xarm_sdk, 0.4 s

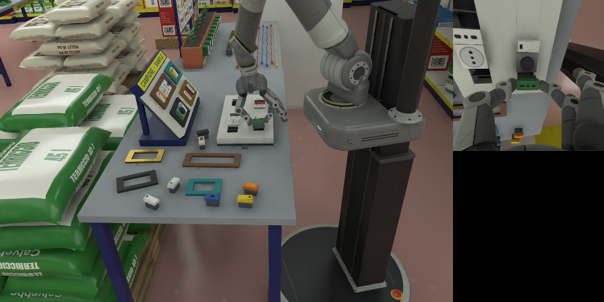R 289 -196 81, -13 16 -98, -96 24 17, 39, tips 0 -34 175, 30 95 176, 0 28 177, -30 94 176. Base. Camera 567 1040 773, -10 -83 -55, -98 16 -7
arm.set_servo_cartesian([288.9, -196.5, 81.2, 170.3, 6.9, -105.0])
arm.set_gripper_position(216)
arm.move_thumb(0.0, -33.7, 175.4)
arm.move_index(30.3, 94.7, 176.1)
arm.move_middle(0.0, 28.3, 177.2)
arm.move_ring(-30.3, 94.5, 175.8)
base.move(0.0, 0.0, 0.0)

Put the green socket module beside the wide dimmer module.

arm.set_servo_cartesian([288.1, -196.6, 79.2, 170.3, 6.4, -104.9])
arm.set_gripper_position(133)
arm.move_thumb(0.0, -18.4, 171.4)
arm.move_index(30.3, 94.5, 176.2)
arm.move_middle(0.0, 6.9, 170.1)
base.move(-0.1, 0.0, 0.0)
